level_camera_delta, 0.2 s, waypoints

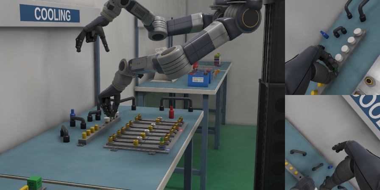R -203 90 1576, 0 100 0, -100 0 4, 96, tips 15 -12 123, 23 106 124, 6 106 125, -10 40 66, -21 39 60. L -133 366 1598, -1 100 0, 78 1 -63, 4, tips 15 -37 124, 24 -55 125, 6 -56 126, -10 -41 60, -21 -40 54. Base. Camera 440, 0 18 98, 100 0 0

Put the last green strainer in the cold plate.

R500500500500500500500t500500500i500500500m500500500r500500500l500500500 L547493495500518499496t501494498i499503499m500503499r500500500l500500500 B500500500
